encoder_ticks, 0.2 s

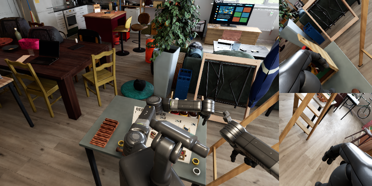R joints 125 14 -100 105 88 -99 118, 432 -29 321, 2 0 -100, 84 -54 1, 51, tips 15 14 124, 23 79 125, 6 80 125, -10 40 66, -22 39 59. L joints 83 46 -72 94 47 -98 80, 566 301 214, 0 0 -100, -77 -64 0, 48, tips 15 -15 124, 24 -79 125, 6 -79 125, -10 -41 66, -21 -38 59. Torso joints 314. Base. Camera -173 -194 993, 37 72 -59, 89 -45 1
3472,2212,907,3240,3049,923,3392,51,15,14,124,23,79,125,6,80,125,-10,40,66,-22,39,59,2996,2571,1229,3120,2587,934,2953,48,15,-15,124,24,-79,125,6,-79,125,-10,-41,66,-21,-38,59,314,0,0,2048

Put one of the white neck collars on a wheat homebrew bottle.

3472,2211,907,3240,3050,922,3392,50,15,14,124,23,79,125,6,80,125,-10,41,66,-21,39,59,2981,2513,1222,3088,2558,868,3064,49,15,-15,124,24,-79,125,6,-79,125,-10,-41,66,-21,-39,59,314,0,0,2048
